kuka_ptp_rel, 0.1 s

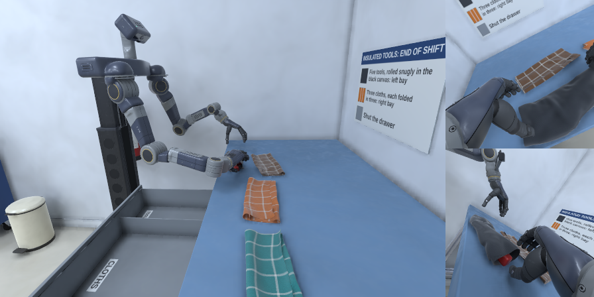R joints 20 30 -1 51 83 -81 -96, 574 -140 863, 28 63 -72, 34 64 69, 48, tips 15 15 124, 21 78 126, 4 79 125, -12 79 122, -28 81 109. L joints 36 27 -53 98 19 -69 27, 548 117 908, 9 -26 -96, -100 0 -9, 85, tips 15 4 125, 21 -96 126, 4 -96 125, -13 -97 122, -28 -96 106. Torso joints 612. Base. Camera 631 -1213 1282, -12 95 -30, 99 11 -4

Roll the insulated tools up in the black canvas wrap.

R: PTP_REL {A1 -0.18, A2 -0.21, A3 -0.02, A4 0.32, A5 0.01, A6 0.18, A7 0.14}
R: GRIP(48.3)
L: GRIP(84.7)
